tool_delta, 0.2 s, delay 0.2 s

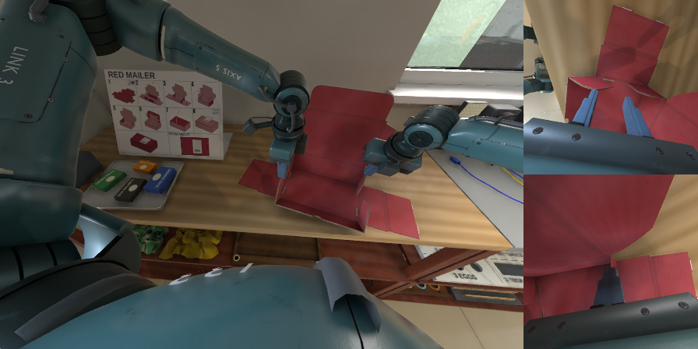R 316 359 365, 5 92 40, 94 9 -33, 0. L 64 329 350, 6 99 15, 35 -16 92, 42. Base. Head 21 46. Camera 447, 0 72 70, 100 0 0

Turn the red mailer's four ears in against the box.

R497502510499499500500 L499502503500500500500
